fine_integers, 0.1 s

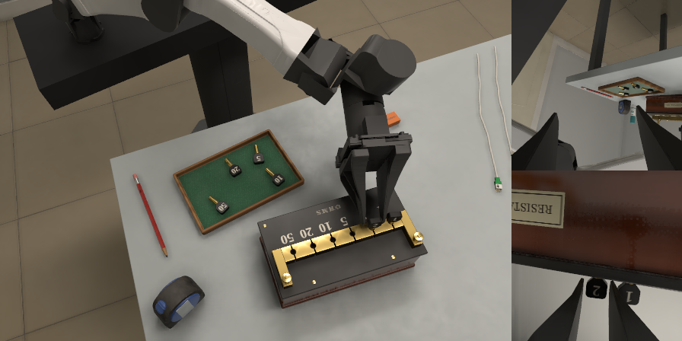R 707 -57 100, 88 -43 -18, 44 90 -1, 25. L 214 92 154, 37 -71 -60, 77 59 -22, 75. Camera 848 -293 648, -46 20 -87, 48 88 -5
70671,-5699,10045,3904,17245,-3331,2498,21435,9214,15425,9156,21381,-7327,7500

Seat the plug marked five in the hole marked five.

69338,-5493,10038,3491,17547,-3205,2498,21420,9212,15421,9160,21380,-7326,7500
